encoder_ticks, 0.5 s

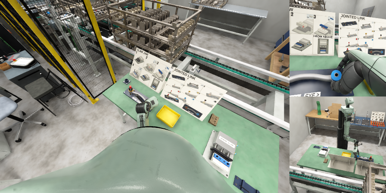R joints -12 -6 118 -25 -74 75, 574 43 915, 39 27 -88, 58 -82 0, 27, tips 19 25 148, 20 88 150, 8 54 76, -13 52 68. Torso joints 704. Base. Camera 101 10 1674, 57 8 -82, 14 -99 0
1906,1983,3395,1762,1205,2905,27,19,25,148,20,88,150,8,54,76,-13,52,68,704,0,0,2048

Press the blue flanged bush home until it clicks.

1907,1990,3412,1765,1183,2894,27,19,25,148,20,88,150,7,52,88,-13,48,78,704,0,0,2048
